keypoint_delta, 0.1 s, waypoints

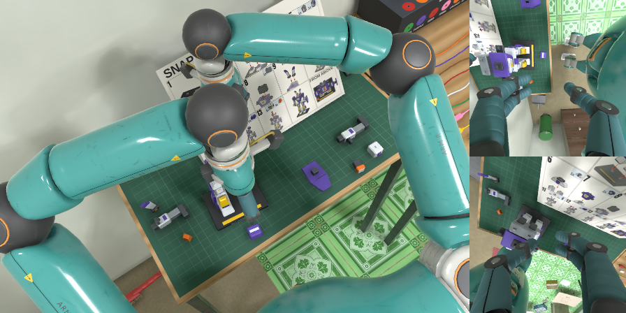R -91 655 430, 0 100 0, 53 0 85, 28, tips 0 -25 146, 12 20 147, -12 19 147. L -65 607 255, 0 100 0, 43 0 -90, 51, tips 0 35 145, 12 -34 147, -12 -34 146. Base. Camera 898, -11 88 47, 99 12 0

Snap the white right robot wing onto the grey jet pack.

R546500513512500518490500482t500510497i500493498m500493498 L501500499500501499496499507t500499500i500500500m500501500 B500500500
